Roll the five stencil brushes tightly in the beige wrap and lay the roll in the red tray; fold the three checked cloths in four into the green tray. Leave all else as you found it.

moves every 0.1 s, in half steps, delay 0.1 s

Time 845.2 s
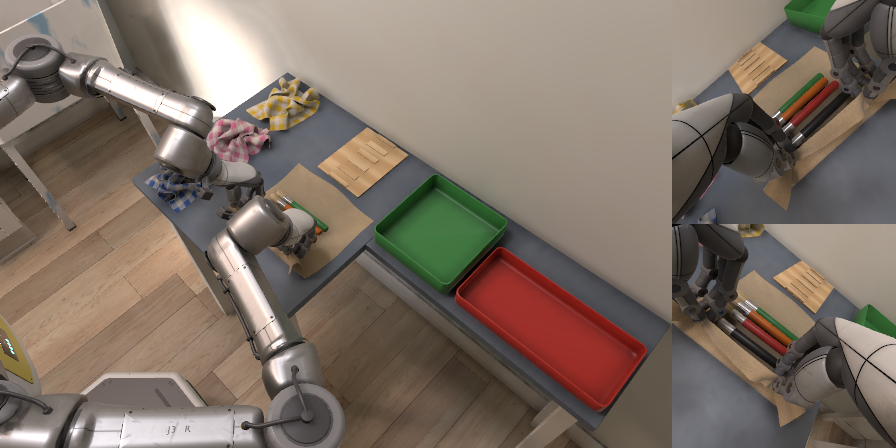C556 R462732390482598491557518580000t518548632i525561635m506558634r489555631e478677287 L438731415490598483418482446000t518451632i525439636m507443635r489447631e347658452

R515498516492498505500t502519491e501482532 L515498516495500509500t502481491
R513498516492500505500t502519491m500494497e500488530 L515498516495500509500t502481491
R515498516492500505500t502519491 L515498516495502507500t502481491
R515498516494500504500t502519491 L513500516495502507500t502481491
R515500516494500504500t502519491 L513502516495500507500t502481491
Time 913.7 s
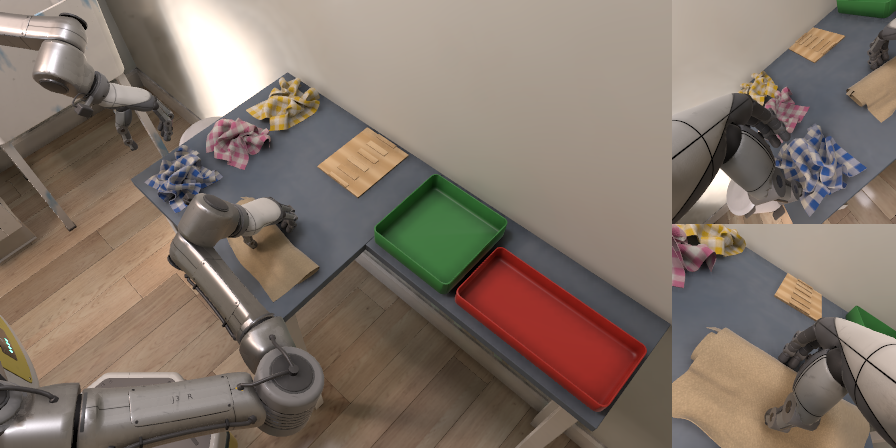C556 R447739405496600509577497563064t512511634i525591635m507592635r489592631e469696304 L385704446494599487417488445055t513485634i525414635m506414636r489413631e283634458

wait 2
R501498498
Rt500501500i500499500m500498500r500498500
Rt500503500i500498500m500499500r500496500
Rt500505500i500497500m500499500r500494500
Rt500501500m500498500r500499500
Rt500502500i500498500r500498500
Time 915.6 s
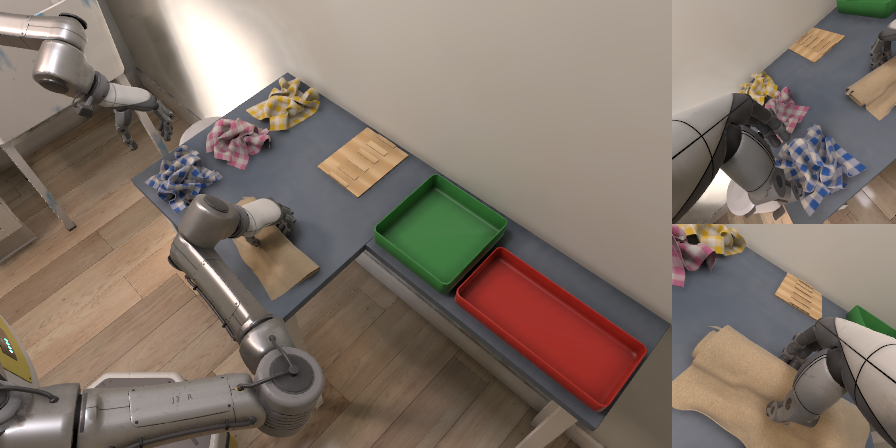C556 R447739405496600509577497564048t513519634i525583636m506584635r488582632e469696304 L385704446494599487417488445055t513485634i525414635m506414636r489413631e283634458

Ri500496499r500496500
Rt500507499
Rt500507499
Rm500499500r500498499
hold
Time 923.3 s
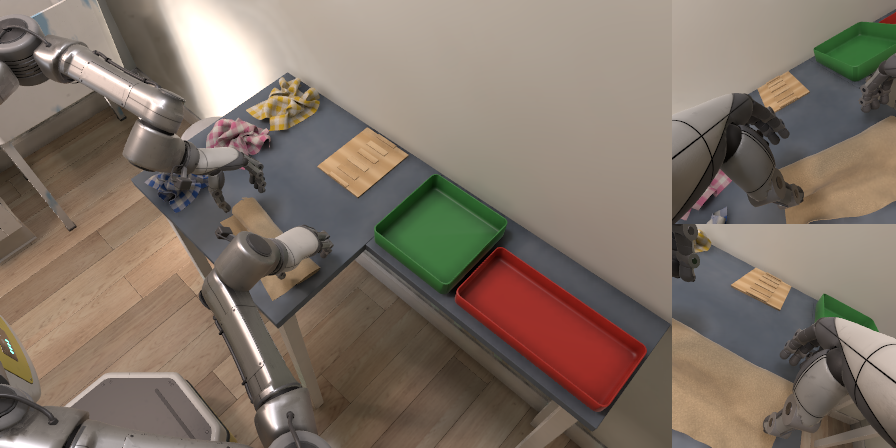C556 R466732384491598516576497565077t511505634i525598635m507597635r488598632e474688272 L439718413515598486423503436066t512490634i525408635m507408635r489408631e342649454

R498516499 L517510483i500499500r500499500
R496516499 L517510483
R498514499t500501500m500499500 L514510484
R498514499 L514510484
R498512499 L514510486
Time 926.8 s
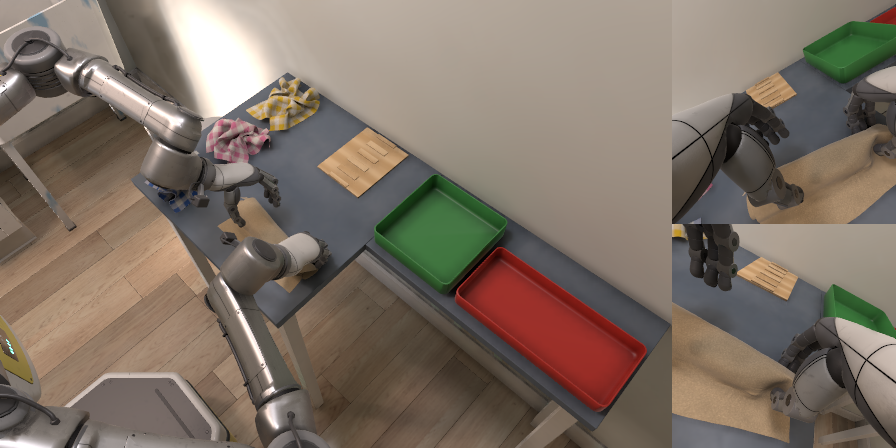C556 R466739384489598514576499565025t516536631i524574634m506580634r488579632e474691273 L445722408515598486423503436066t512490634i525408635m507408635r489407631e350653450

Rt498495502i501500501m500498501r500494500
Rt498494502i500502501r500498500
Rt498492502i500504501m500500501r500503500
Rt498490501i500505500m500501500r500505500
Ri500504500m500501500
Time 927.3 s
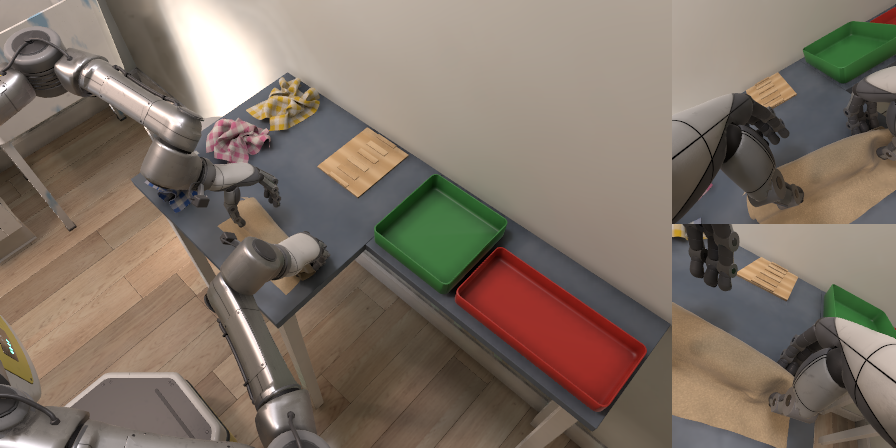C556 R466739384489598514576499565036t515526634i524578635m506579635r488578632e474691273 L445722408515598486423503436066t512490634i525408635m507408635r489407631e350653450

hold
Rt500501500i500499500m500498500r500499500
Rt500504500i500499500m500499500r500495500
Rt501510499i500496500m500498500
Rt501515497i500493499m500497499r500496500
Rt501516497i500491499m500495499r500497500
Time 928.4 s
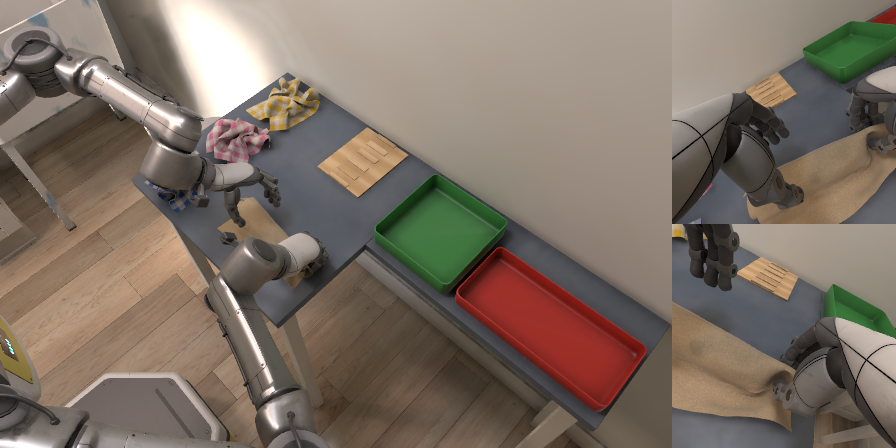C556 R466739384489598514576499565006t518545629i524566633m506570633r488570632e474691273 L445722408515598486423503436066t512490634i525408635m507408635r489407631e350653450

Rt499505499i500496499m500496500
Rt499507499i500495499m500496500r500497500
Rt499507498m500496499r500497500
Rt499508497i499494498m500496499r500497500
Rt500508497i499492498m500496499r500497500
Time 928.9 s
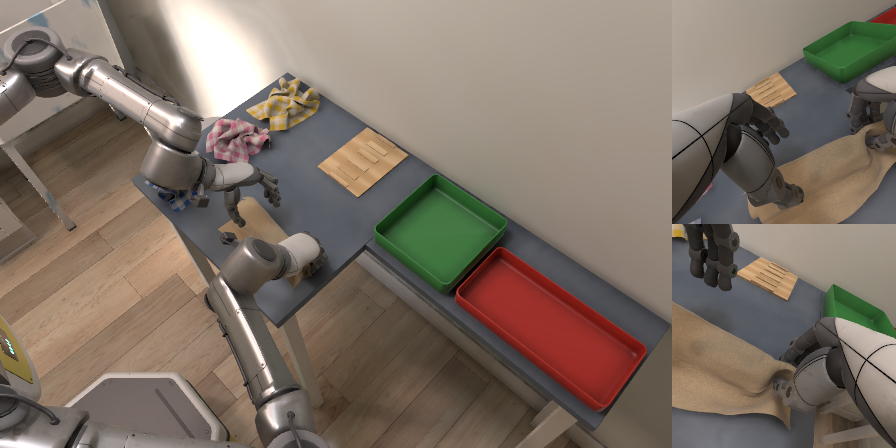C556 R466739384489598514576499565001t519548630i524564634m506566633r488566632e474691273 L445722408515598486423503436066t512490634i525408635m507408635r489407631e350653450

Rt500508497
Rt500509497r500498500
Rt500510496i499491497m500496499r500498500
Rt500510496
Rt500510496m500495499
Rt500510496i499490497r500499500
Rt500511496
Rt500511496r500499500
Rt500512495i499490496m499495498r500499500
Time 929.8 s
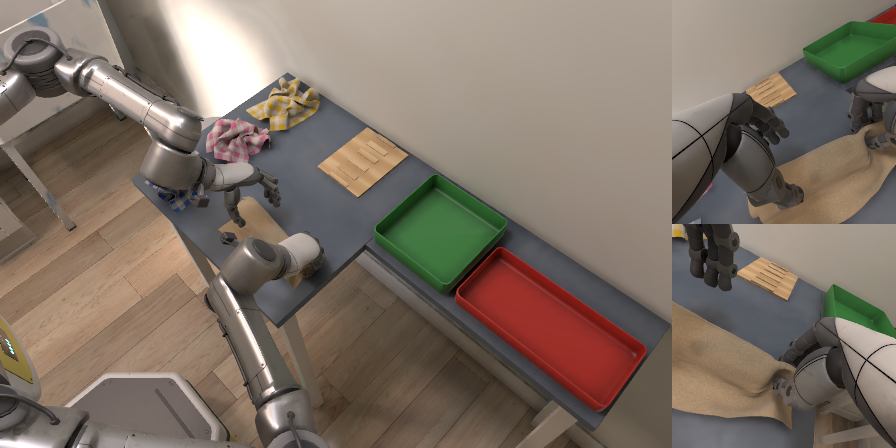C556 R466739384489598514576499565000t518548631i525564635m506564635r489561632e474691273 L445722408515598486423503436066t512490634i525408635m507408635r489407631e350653450

Rt500512495i499489496r500499500
Rt500512495
Rt500512495
Rt500512495m500494498
Rt500512495
Rt500512495r500499500
Rt500513495
Rt500513495
Rt500513495
Rt501513494
R498496499t501513494i498488496 L497500501
R498496499498500499500t501513494 L497504501
R498494499t500513495 L497508501
R498494499t501513495 L498512499
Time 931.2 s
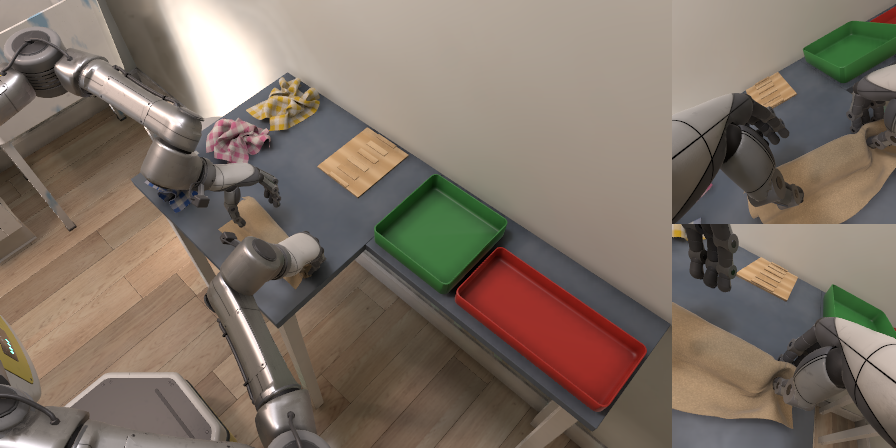C556 R466738384489599513576500565000t518548631i525564635m506564635r489560632e474690273 L445723408515598486423503436066t512490634i525408635m507408635r489407631e350653450

R498492499t501513495r500499500 L497514501
R498490499t501513494m500493497 L497514501
R497490501t501514494 L496514500
R497488501t501514494 L496516500
R496488500t501514494 L497516501
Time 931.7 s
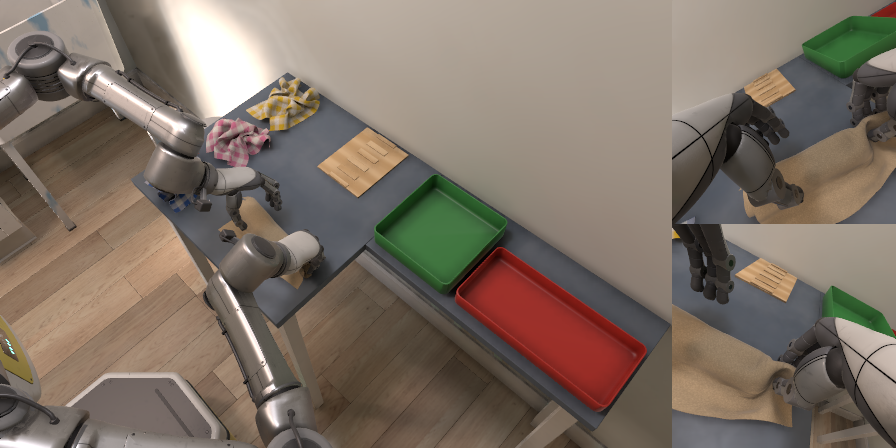C556 R466737384489599513576500565000t518548632i525564635m506563635r489559632e474689274 L445727408515598486423503436066t512490634i525408635m507408635r489407631e350656450

R498486499t501514494 L497514501
R498486499t501514494 L498512499
R498486499t501514494 L498512499
R496488500t501514494 L498512499
R497488501t501514494 L496510499
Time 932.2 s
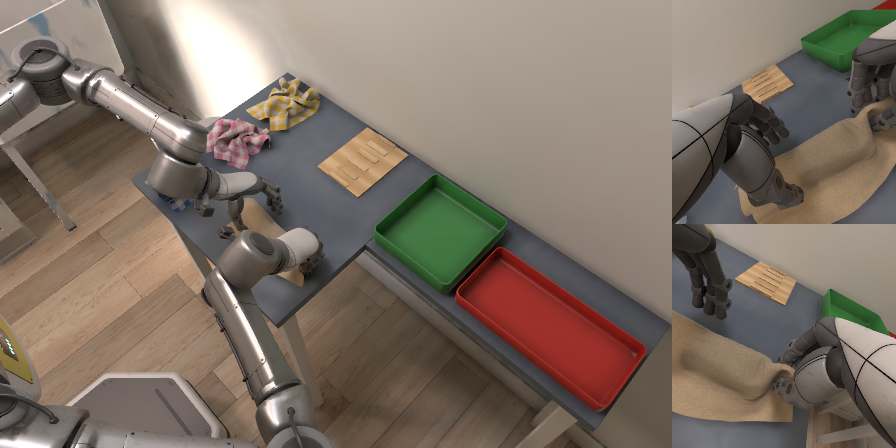C556 R466734384489599513576500565000t518548632i525564635m506563635r489559632e475688274 L445731409515598486423503436066t512490634i525408635m507408635r489407631e350658450

R497488501t501514494 L496508499
R498486499t501514494 L497508501
R496486499t501514494 L497510501
R496486499t501514494 L498510499
R497488501t501514494 L496510499
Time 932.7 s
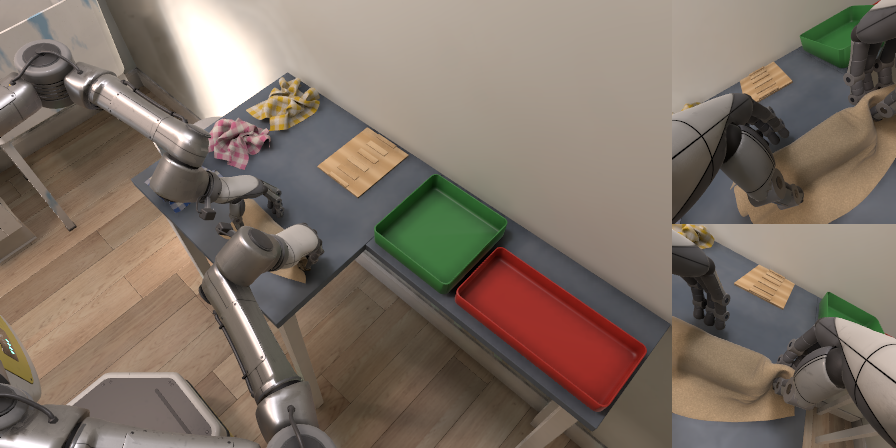C556 R465731384489599513576500565000t518548632i525564635m506563635r489559632e475687274 L445734409515598486423503436066t512490634i525408635m507408635r489407631e350660450

R497488501t501514494 L496508499i500501500r500501500
R497486501t501514494 L498508499t500498500i500502500m500501500
R497486501t501514494 L498508499t500501500i500501500
R497486501t501514494 L498510499t500498500i500501500
R496488500t501514494 L497508501t500501500i500499500
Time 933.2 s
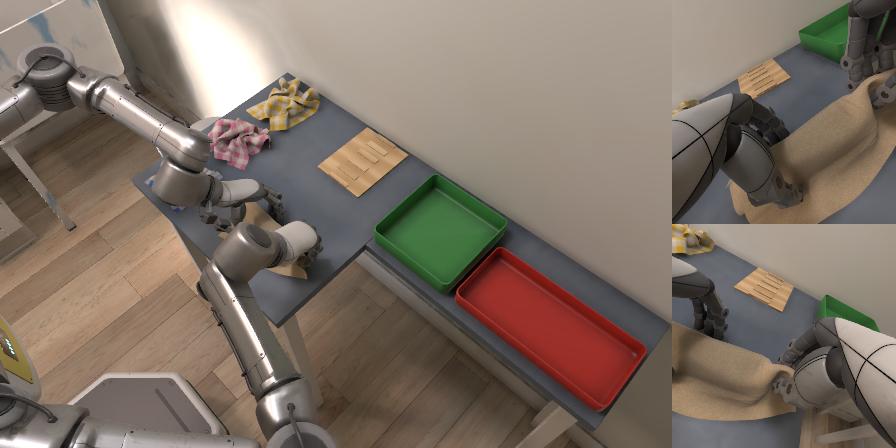C556 R465728384489599513576500565000t518548632i525564635m506563635r489559632e476685275 L445737408515598486423503436065t512490634i525409635m506408635r489408631e351662449

Rt501514494 L497506501
R498494499t501514494
Rt501514494
Rt501514494
Rt501514494
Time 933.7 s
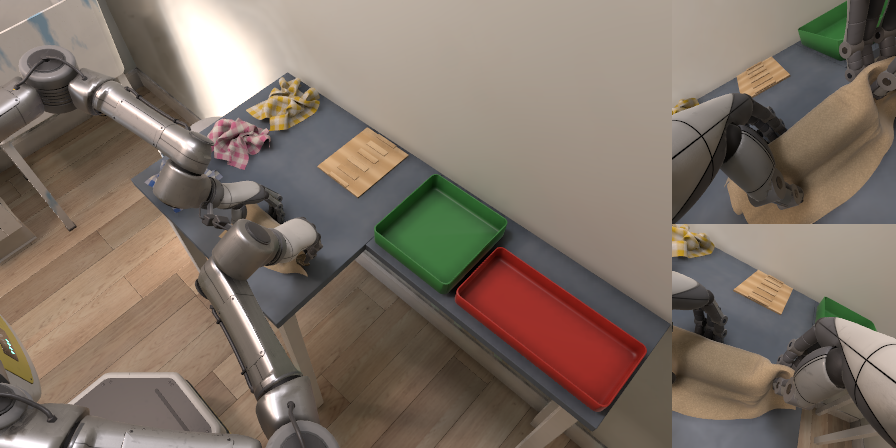C556 R465727384489599513576500565000t518548632i525564635m506563635r489559632e476685275 L445738409515598486423503436066t512490634i525408635m506409635r489408631e351663449

Rt501514494
Rt501514494 L498500499i500502500m500502500r500502500
Rt501514494 L498500499498500499500i500501500m500501500
Rt501514494 L498502499t500496500i500503500m500501500r500503500
Rt501514494 Lt500501500i500501500m500501500r500501500
Rt501514494 Lt500498500i500503500m500502500r500502500
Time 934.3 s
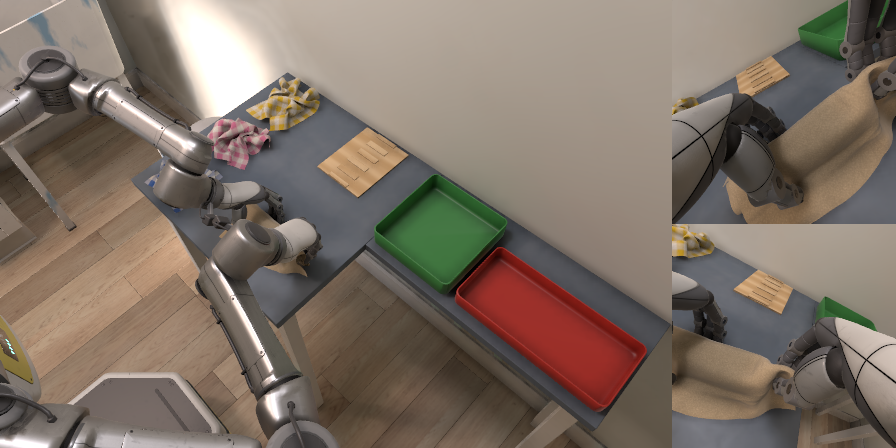C556 R465727384489599513576500565000t518548632i525564635m506563635r489559632e476685275 L445739409515598486423502436063t512489634i525410635m506410635r489410631e350663449

Rt501514494 Li500501500m500501500r500503500
Rt501514494 Lt500494500i500504500m500502500r500505500
Rt501514494 Lt500500499i500501500m500501500r500499500
Rt501514494 Lt500500499i500501500r500499500
Rt501514494 Lt500501500i500499500r500498500
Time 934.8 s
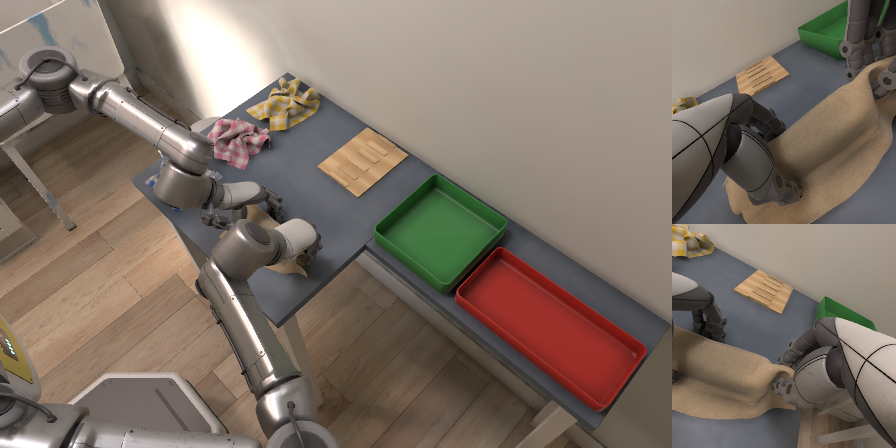C556 R465727384489599513576500565000t518548632i525564635m506563635r489559632e476685275 L445739409515598486423502436058t512487634i525413636m506412636r489412631e350663449

Rt501514494 Lt500498500i500501500m500502500r500501500
Rt501514494 Lt500497500i500502500m500501500r500504500
Rt501514494 Lt500494500i500504500m500502500r500506500
Rt501514494 Lt500498500i500502500m500503500r500502500
Rt501514494 Lt500497500i500502500m500502500r500502500
Rt501514494 Lt500499500i500499500r500498500
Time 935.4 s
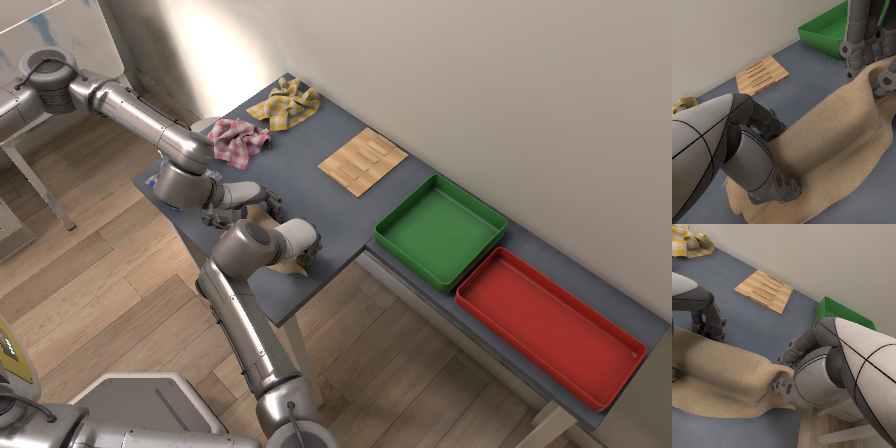C556 R465727384489599513576500565000t518548632i525564635m506563635r489559632e476685275 L445739409515598486423502436050t513482634i525416636m506415636r489416631e350663449

Rt501514494 Li500501500m500502500r500501500
Rt501514494 Lt500498500i500502500m500501500r500502500
Rt501514494 Lt500493499i500505499m500503499r500506500
Rt501514494 Lt500493499i500505499
Rt501513494 Lt500493499m500503499r500505500
Rt501513494 Lt500494499i500503500m500502500
Rt501514494 Lt500494499
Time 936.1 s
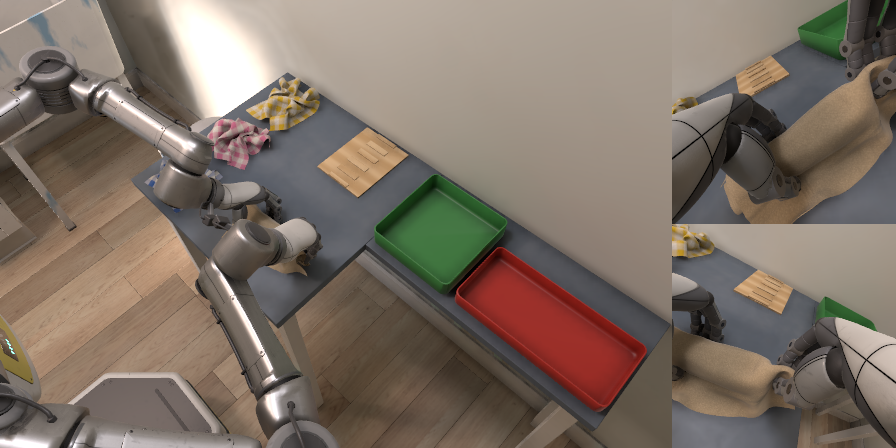C556 R465727384489599513576500565000t518548632i525564635m506563635r489559632e476685275 L445739409515598486423502436044t514479634i525421635m506419634r489420632e350663449

Rt501513494 Lt500494499m500501500r500504500
Rt501513495 Lt500493499i499503500m500501500
Rt501514494 Lt500493500
Rt501514494 Lt500493499m500501500r500504499
Rt501514494 Lt500492499i500503499m500501500r500504499
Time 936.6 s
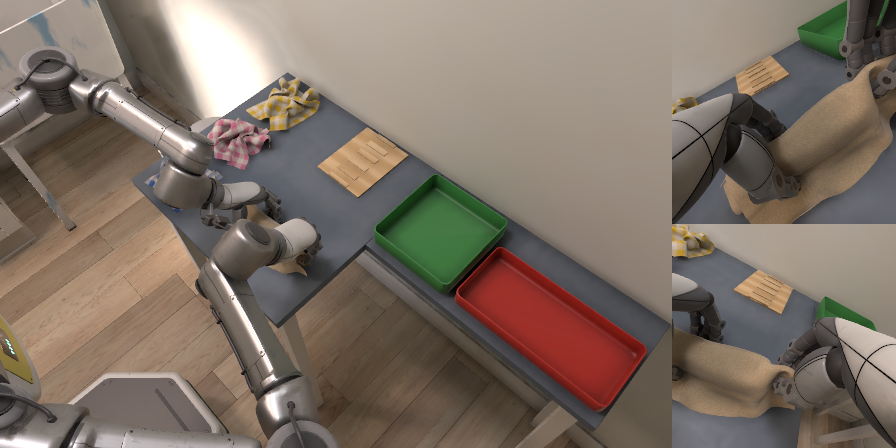C556 R465727384489599513576500565000t518548632i525564635m506563635r489559632e476685275 L445739409515598486423502436042t514479634i524421635m506421635r489421632e350663449

Rt501514494 Lt501492499i500504499r500505499
Rt501514494 Lt500494499m500501500r500502499
Rt501514494 Lt500497500i500502500m500502500r500501500
Rt501514494 Lt500497500i500502500
Rt501514494 Lt500497500m500502500
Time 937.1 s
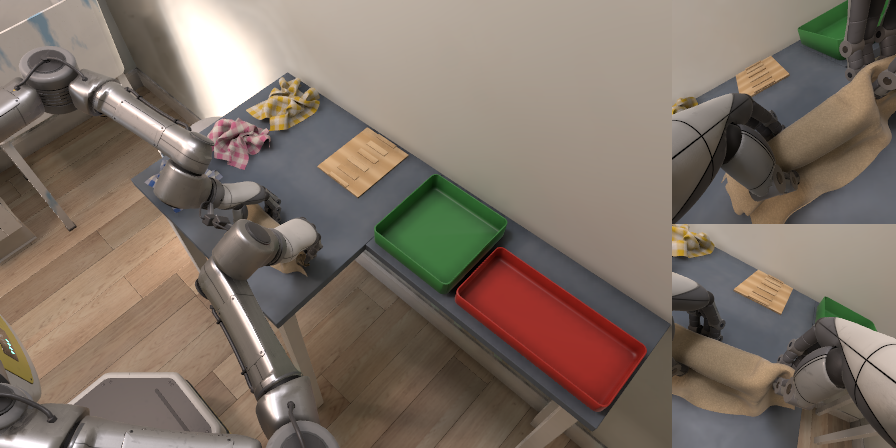C556 R465727384489599513576500565000t518548632i525564635m506563635r489559632e476685275 L445739409515598486423502436033t515473633i524424635m506423635r489425631e350663449

Rt501514494 Lt500496499i500503500m500502500r500501500
Rt501514494 Lt500496499i500504500
Rt501514494 Lt500496499
Rt501514494 Lt500496499m500501500
Rt501514494 Lt500495499i500504499
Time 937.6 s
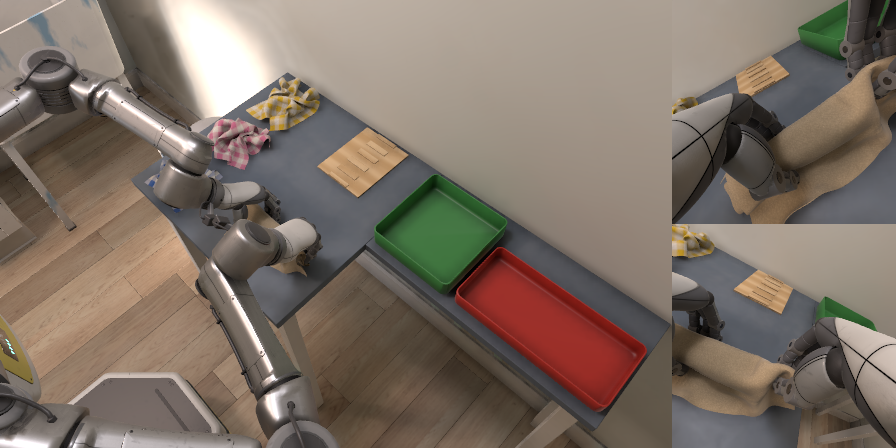C556 R465727384489599513576500565000t518548632i525564635m506563635r489559632e476685275 L445739409515598486423502436032t515472633i525425635m506425635r489425631e350663449

Rt501514494 Lt500495499m500501500
Rt501514494 Lt500495499
Rt501514494 Lt500495499
Rt501514494 Lt500495499
Rt501514494 Lt500495499
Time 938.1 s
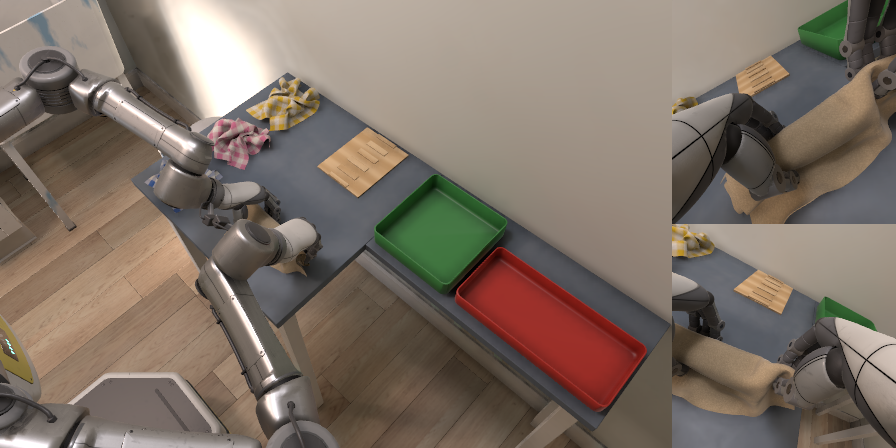C556 R465727384489599513576500565000t518548632i525564635m506563635r489559632e476685275 L445739409515598486423502436031t515473633i525425635m506425635r489425631e350663449

Rt501514494 Lt500495499
Rt501514494 Lt500495499
Rt501514494 Lt500495499
Rt501514494 Lt500495499
Rt501514494 Lt500495499
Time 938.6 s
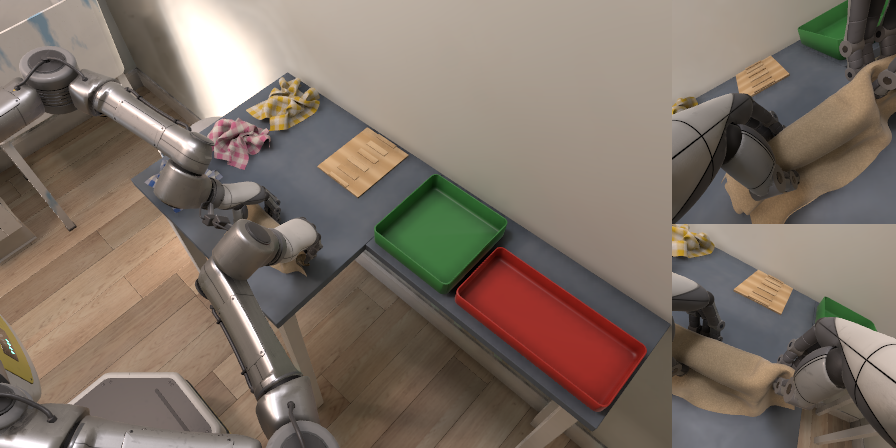C556 R465727384489599513576500565000t518548632i525564635m506563635r489559632e476685275 L445739409515598486423502436031t515473633i525425635m506425635r489425631e350663449

Rt501514494 Lt500492499i499506499m500502500r500502500
Rt501514494 Lt500491499
Rt501514494 Lt500490499
Rt501514494 Lt501490498i500507499m500503500r500502499
Rt501514494 Lt501490498r500502499
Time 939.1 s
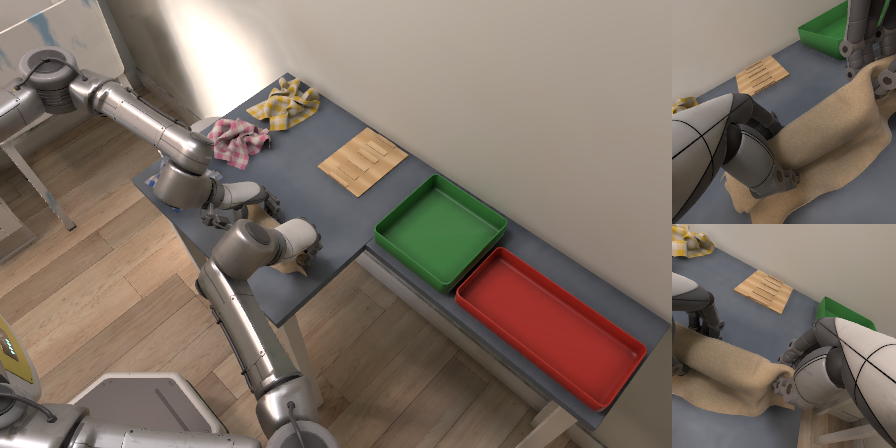C556 R465727384489599513576500565000t518548632i525564635m506563635r489559632e476685275 L445739409515598486423502436029t515471634i525426635m506426635r489426631e350663449

Rt501514494 Lt501490497i500508498m500503499
Rt501514494 Lt501490497m500503499
Rt501514494 Lt500493498i499506499
R496496500t501514494 Lt500495499
R496494500t501514494 Lt500495499
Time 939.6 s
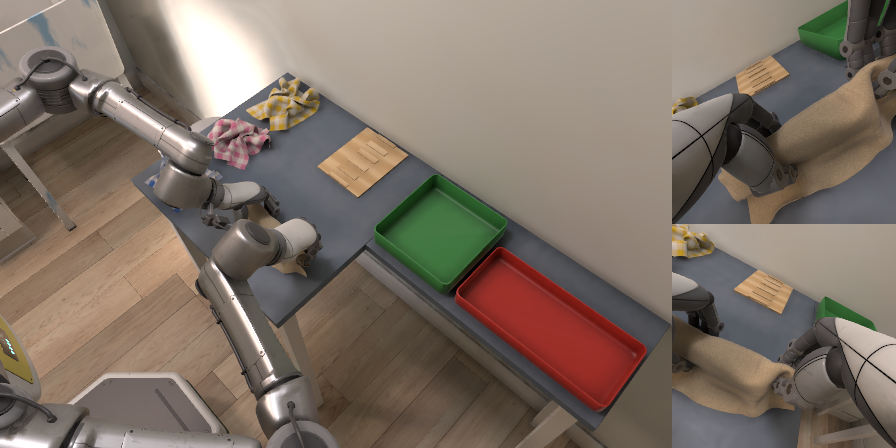C556 R465727384489599513576500565000t518548632i525564635m506563635r489559632e476685275 L445739409515598486423502436019t516465632i525430635m506430634r489428631e350663449

R496492500t501514494 Lt500495499
R497492501t501514494 Lt500494499i500505499m500501500
R497492501t501514494 Lt500495499
R497492501t501514494 L498498499499500502500t500495499m500501500
R496492500t501514494 Lt500494499i499505499m500501500
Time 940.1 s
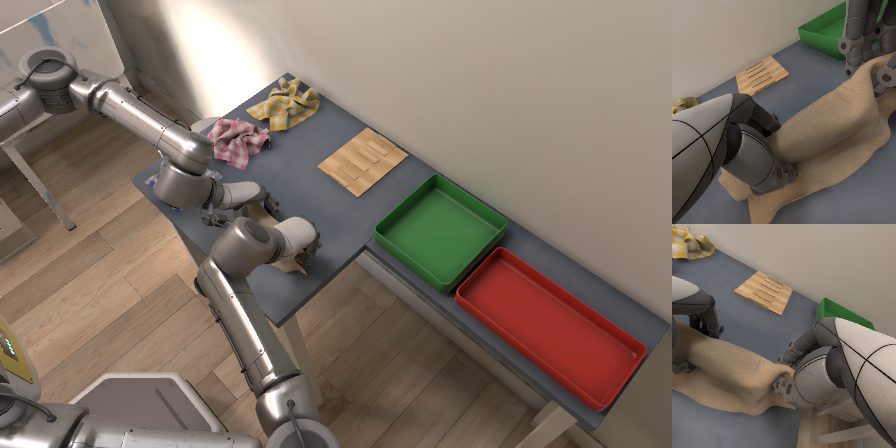C556 R465726385489599513576500565000t518548632i525564635m506563635r489559632e476684275 L445739409515598485423502436017t516464633i525431635m506431634r489428631e351663449

R496492500t501514494 L496498499500500500500t500494499
R496492500t501514494 Lt500494499i499506499
Rt501514494 Lt500494499m500502500
R497494501t501514494 Lt500494499
R497496501t501514494 Lt500493498
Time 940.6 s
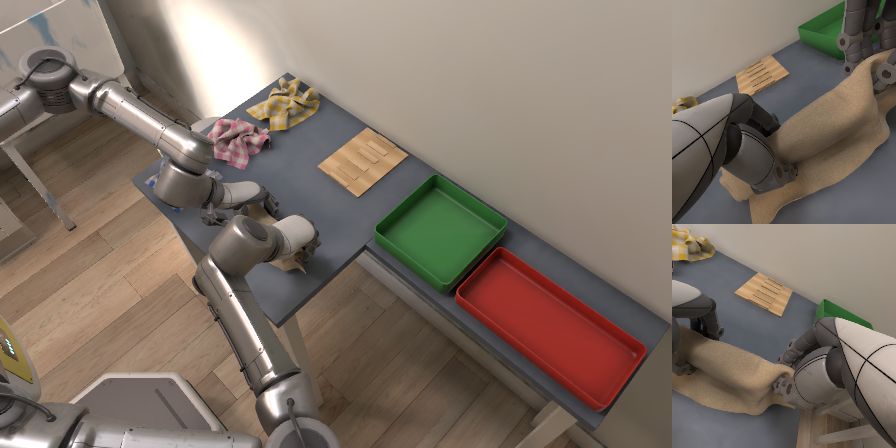C556 R465725385489599513576500565000t518548632i525564635m506563635r489559632e476683276 L445738408515598485423502436016t516464633i524431635m506432635r489428631e351663449

Rt501514494 Lt500493498i500507499m500503500
Rt501514494 Lt500493498
Rt501514494 Lt500492498
Rt501514494i498487496 Lt500492498i499507498
Rt501514494 Lt500494498i499506498
Rt501514494 Lt500495499i499505498
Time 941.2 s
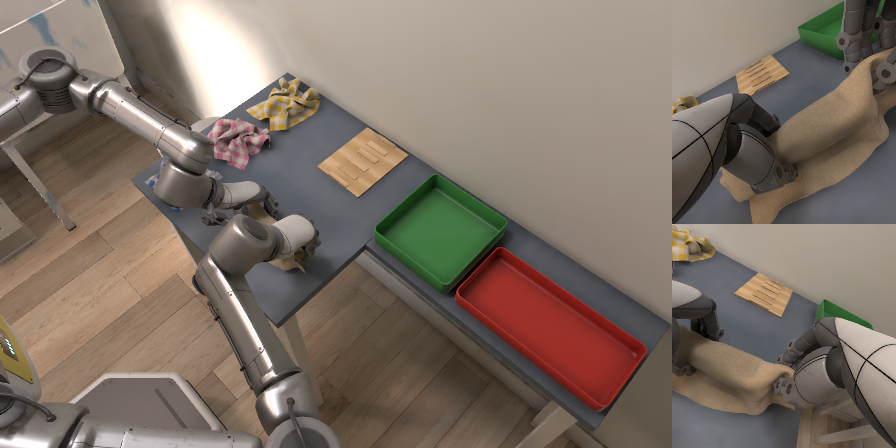C556 R465725385489599513576500565000t518548632i525563635m506563635r489559632e476683276 L445739409515598485423502436016t516464633i525432635m506432635r489428631e351663449

Rt501514494r500499500 Lt500496499m500502499
Rt501515494 Lt500495499
Rt501515494 Lt500494499
Rt501515493 Lt500493499i500505499
Rt501515493 Lt500493499
Rt501515493m500493497 L498496499t500494498
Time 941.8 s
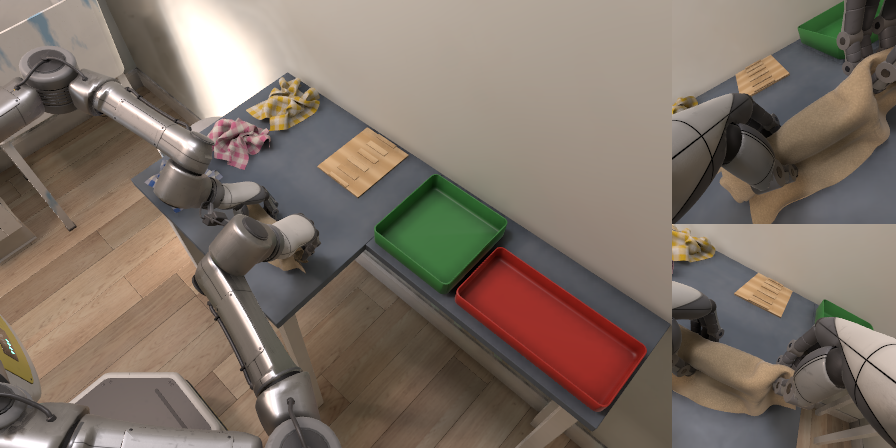C556 R465724385489599513576500565000t518548632i526563636m506563635r489558632e476683276 L445739408515598485423502436016t516465634i525432635m506433635r489428631e351663449

R498496499t501515494 L498492499t500495499i499505499
R498494499t501515494 L498490499t500497499i499504499m500501500r500499500
R498494499t501515494 L498488499t500497499
R498494499t501515493i497487495 L498488499t500498499i500503499
R498494499t501515493 L497488501t500499500i500502500r500499501
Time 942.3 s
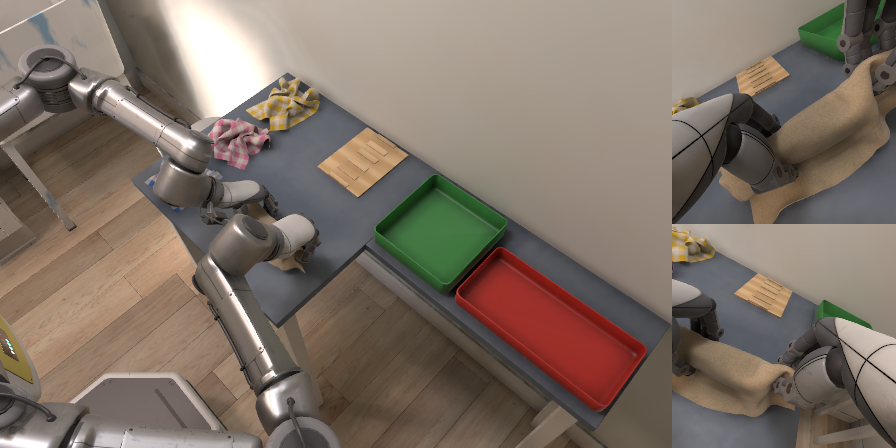C556 R465724385489599513576500565000t518548632i526563636m507563635r489558632e476683276 L445737408515598485423502436017t516465634i525432635m506433635r489427631e351662449

Rt501515493 L497488501t500498500i500503500
R498494499t501515494 L498488499t500495499i500504499
R498492499t501515494 L498486499t500496499r500501500
R498490499t501515494 L498484499i500503499
R498490499t501515493e503490503 L497482501t500498499
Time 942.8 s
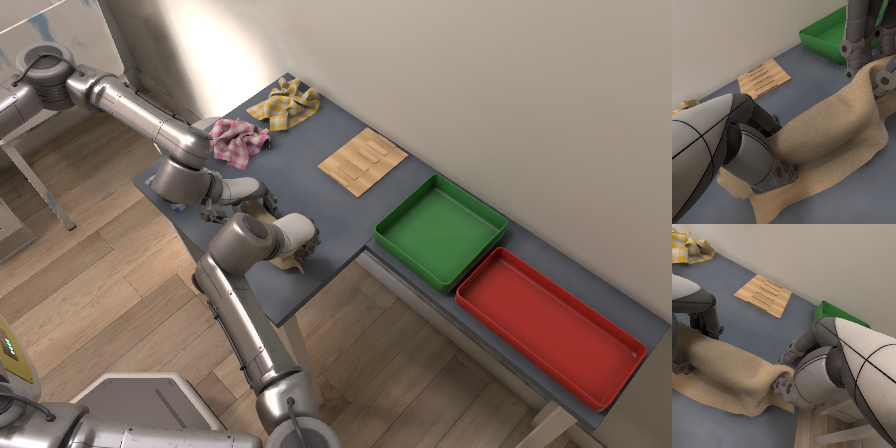C556 R465723385489599513576500565000t518548632i524564636m507563635r489558632e477682276 L445734408515598485423502436017t516466634i525433635m506433635r489426632e350660450

R500490500t501515493 L497482501t500498500i499502500r500501500
R499488502t501515493 L499480502502498501500
R499488502t501515494 L500480500t500497500i499503499
R500488500t501515494 L500480500i500503499r500501500
R500488500t501515494 L497480501t500497499
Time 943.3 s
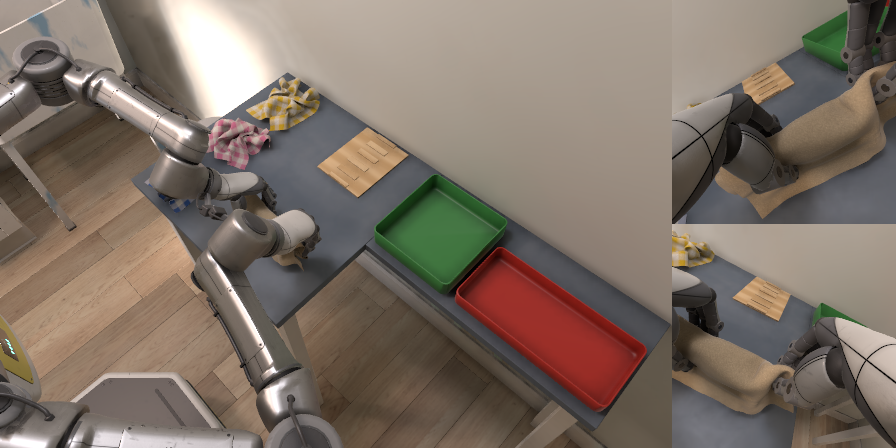C556 R465720385489599513576500565000t518548632i524564636m507563635r489558632e477680276 L445730409514598486424502435018t516467634i525432636m506433635r489428632e351657450

R500486500t501515493 L497478501t500498499
R499486502t501515493 L500478500502498501500
R502484501t501515493 L500478500r500501500
R502482501t501515493 L500478500
R501480503t501515494 L501474503
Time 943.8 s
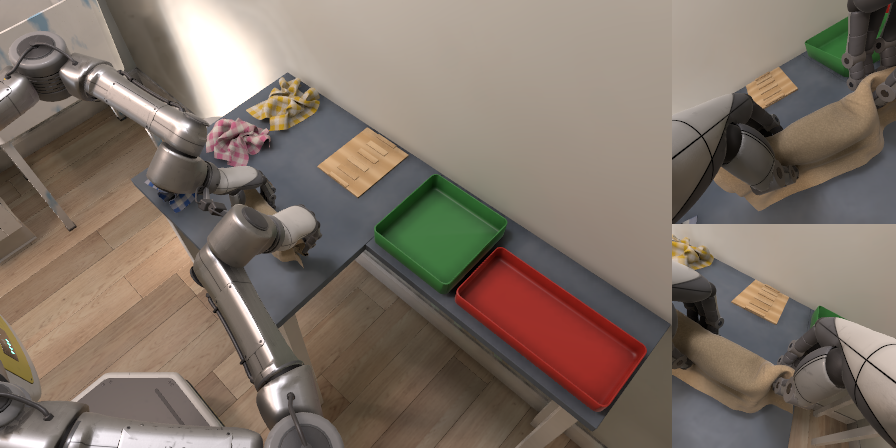C556 R466717385489599513576500565000t518548632i524564636m507563635r489558632e478678276 L446725409514598487425502434018t516467634i525432636m506433635r489429632e351654450

R500476504t501515494 L500472504t500497500r500501500
R502472505500498500500t501515494 L502472505
R502472505t501515493 L503472503501498503500
R502472505t501515493 L503472503r500501500
R503472503t501515493 L503470503t500498499
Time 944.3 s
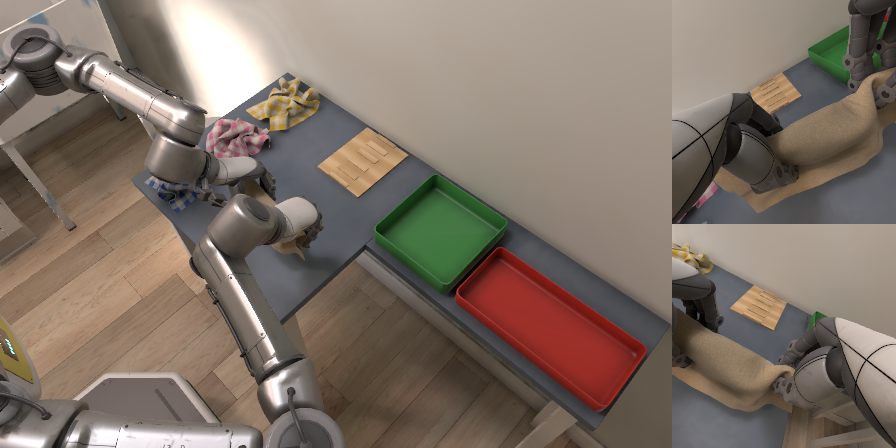C556 R467711386489599513575500566000t518548632i524564636m507563635r489558632e479674277 L447719410513598488425502434018t516467634i525432636m506433635r489430631e351650449

R503472503t501515493 L502472505
R502474505500498500500t501515494 L500472504
R502476505t501515494 L501474503i500502499
R501480503t501515494 L501480503500498500500t500498500
R500486500t501515493 L499488502t500497500r500501500
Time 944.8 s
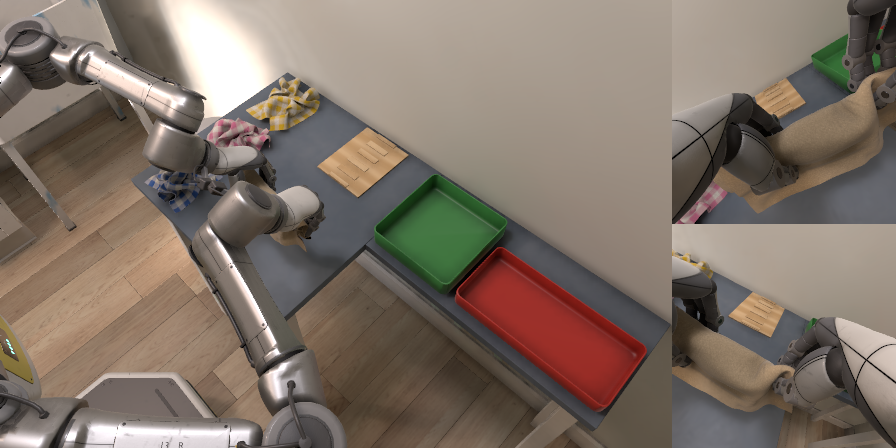C556 R469705388489599513575500567000t518548632i524564636m507563635r489558632e479671278 L448712411513598488425502434018t516467634i525433635m506433635r489431631e351646449

Rt501515493 L497492501t500496499i499503499
Rt501515493
R497498501t501515493 Lt500497499
Rt501515494 Li500503500r500501500
Rt501515494 Lt500496499i500504499m500501500
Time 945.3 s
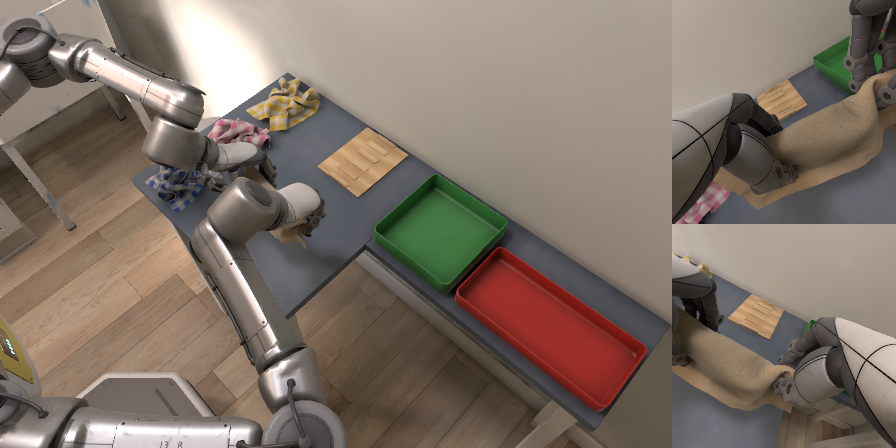C556 R469704388489599513575500567000t518548632i524564636m507563635r489558632e479670279 L448711412513598488426501433017t516466634i525432635m506433635r489432631e351646449

Rt501515494 Lt500495499
Rt501515493 Lr500501500
Rt501515493 Lt500496500
Rt501515493 L498498499i500503500
Rt501515493 Lt500497500
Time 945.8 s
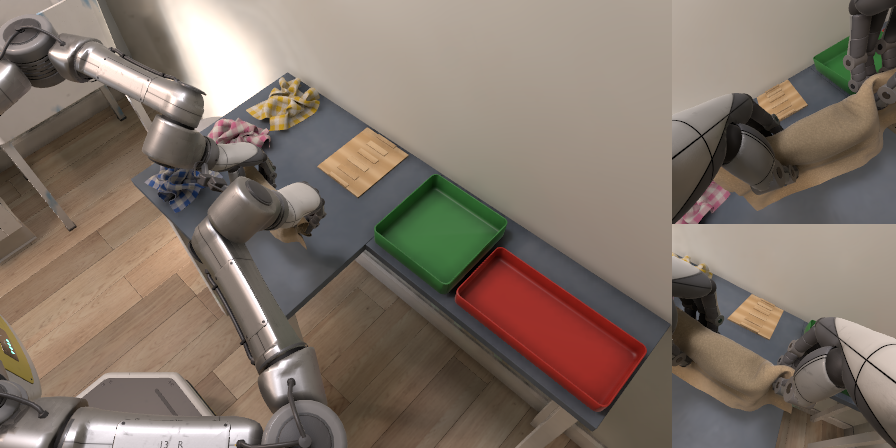C556 R469704388489599513575500567000t518548632i524564636m507563635r489558632e479670279 L448711412513598488426501433017t516467634i525433635m506433635r489433632e351646449

Rt501515494
Rt501515494
Rt501515494
Rt501515493 Lt500497499
R500498500t501515493 L498498499
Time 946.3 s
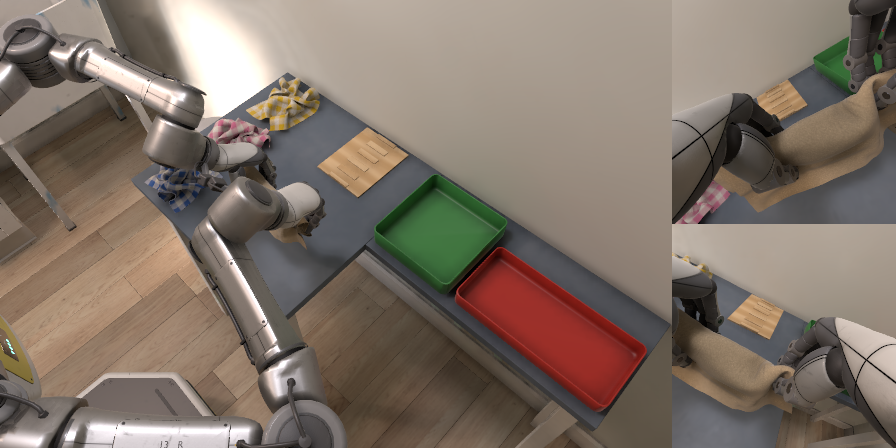C556 R469704388489599513575500567000t518548632i524564636m507563635r489558632e479671279 L448711412513598488426501433018t516467635i525432636m506434635r489433632e351646449

R504498501t501515493 L502498501t500498499
R509498505500498500500t501515493 L507498503
R514498509t501515494e501494503 L512498507500498500500
R519498511501496498500t501515494 L518498509501496498500
R526496512501496498500t501515494 L522496510501496498500
